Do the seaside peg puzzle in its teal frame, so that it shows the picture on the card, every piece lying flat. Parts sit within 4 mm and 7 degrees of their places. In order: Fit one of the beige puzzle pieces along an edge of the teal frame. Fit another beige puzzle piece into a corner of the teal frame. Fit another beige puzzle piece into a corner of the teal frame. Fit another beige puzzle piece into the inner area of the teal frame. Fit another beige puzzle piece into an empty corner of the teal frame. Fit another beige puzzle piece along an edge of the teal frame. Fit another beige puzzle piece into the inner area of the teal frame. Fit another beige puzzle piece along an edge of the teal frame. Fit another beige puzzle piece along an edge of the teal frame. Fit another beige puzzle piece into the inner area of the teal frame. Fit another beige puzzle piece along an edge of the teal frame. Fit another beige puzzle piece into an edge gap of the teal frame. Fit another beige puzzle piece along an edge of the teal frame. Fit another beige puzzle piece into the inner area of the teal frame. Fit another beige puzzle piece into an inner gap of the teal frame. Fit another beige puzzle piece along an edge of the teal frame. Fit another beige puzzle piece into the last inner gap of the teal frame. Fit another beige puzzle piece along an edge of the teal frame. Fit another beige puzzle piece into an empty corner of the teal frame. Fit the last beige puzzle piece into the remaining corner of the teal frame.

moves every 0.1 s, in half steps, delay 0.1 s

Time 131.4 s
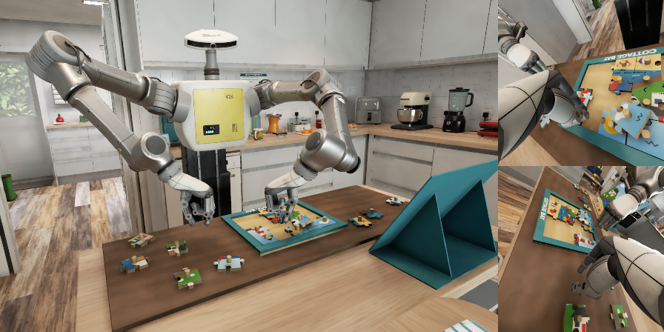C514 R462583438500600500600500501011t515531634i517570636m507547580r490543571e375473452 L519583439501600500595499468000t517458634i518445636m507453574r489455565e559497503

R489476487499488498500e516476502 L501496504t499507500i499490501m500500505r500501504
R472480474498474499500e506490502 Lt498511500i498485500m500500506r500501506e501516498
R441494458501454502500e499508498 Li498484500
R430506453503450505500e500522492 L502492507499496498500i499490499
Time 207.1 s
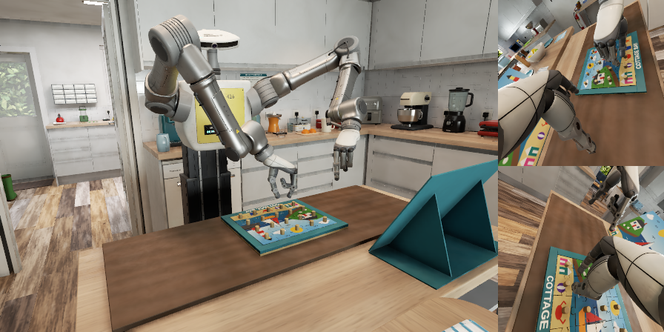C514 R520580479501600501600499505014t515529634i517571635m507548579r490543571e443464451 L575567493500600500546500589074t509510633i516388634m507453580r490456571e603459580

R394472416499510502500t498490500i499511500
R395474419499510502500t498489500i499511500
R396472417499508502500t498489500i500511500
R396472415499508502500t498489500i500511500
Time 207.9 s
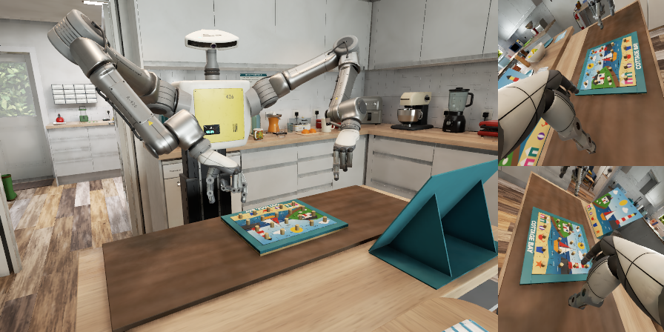C514 R476569444500600500600499491054t511503634i516599636m507547580r490543571e385463452 L575567493500600500546500589074t509510633i516388634m507453580r490456571e603459580

R424480441500506500500t498489499i500511499e415526523
R454488463499504502500t498490499i500509499e451522514
R482494483
R495496495
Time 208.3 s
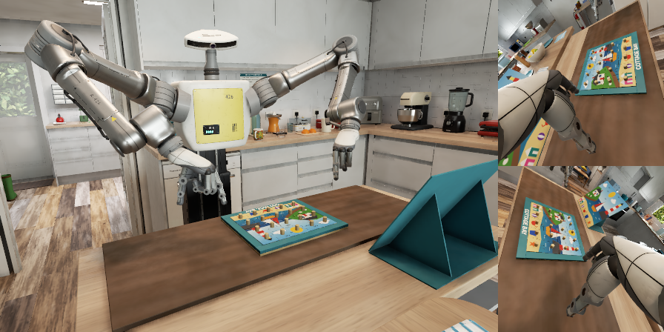C514 R465567435501600500599499488073t509491633i516612634m507547580r490543571e372467456 L575566493500600500546500589074t509510633i516388634m507453580r490456571e602459580

hold
hold
hold
hold
hold
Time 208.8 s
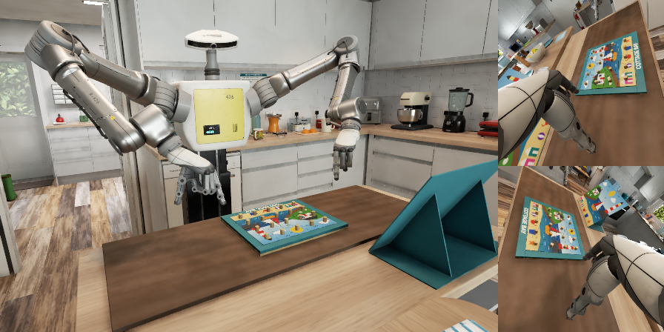C514 R465566434500600500599500488073t509490633i516610635m507547580r490543571e372467456 L575566493500600500546500589074t509510633i516388634m507453580r490456571e602459580

R501500504
R503498505
hold
R499498502
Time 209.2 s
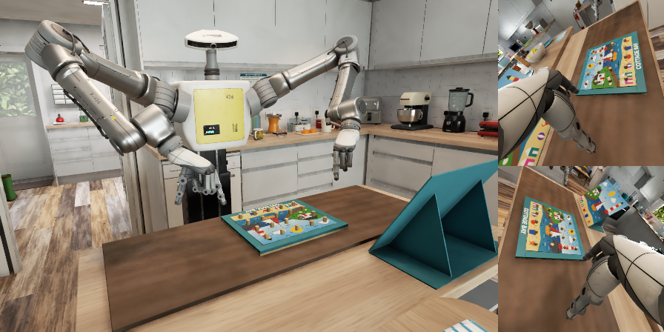C514 R465566435500600500599500488073t509490633i516610635m507547580r490543571e372467456 L575567493500600500546500589074t509510633i516388634m507453580r490456571e602459580

hold
hold
hold
hold
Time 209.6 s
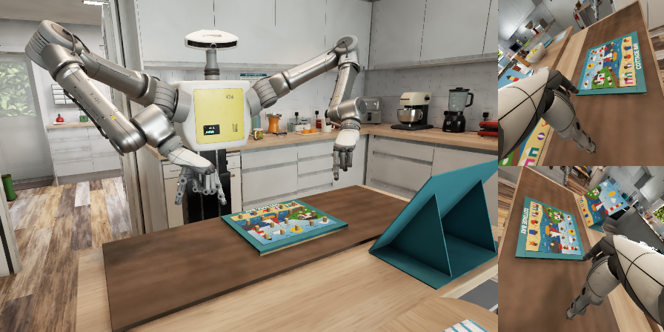C514 R465567435500600500599500488073t509490633i516610635m507547580r490543571e372467456 L575566493500600500546500589074t509510633i516388634m507453580r490456571e602459580

hold
hold
hold
hold
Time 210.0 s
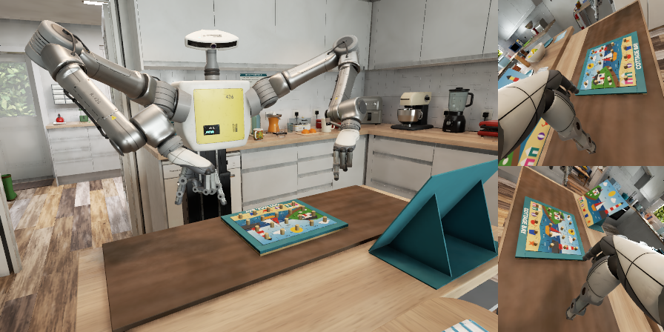C514 R465567435500600500599500488073t509490633i516610635m507547580r490543571e372467456 L575566493500600500546500589074t509510633i516388634m507453580r490456571e602459580

done
